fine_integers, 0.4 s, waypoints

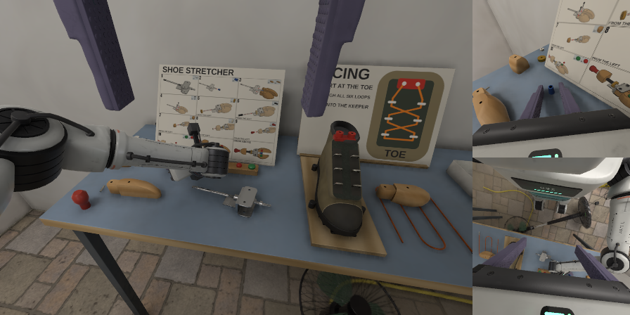R 303 34 377, 0 0 -100, 0 100 0, 128. L 682 242 17, 61 62 -50, 71 -70 0, 40. Base. Head 4 36. Camera 158 7 425, 81 6 -58, 8 -100 0
30280,3431,37697,-6,31415,23,12800,68234,24228,1695,-22379,-9420,-12938,3980,0,0,0,756,6202

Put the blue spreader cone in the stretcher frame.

30271,3426,37708,-2,31413,25,12800,68217,24229,1834,-22407,-9445,-12910,0,-22,-4,0,760,6199
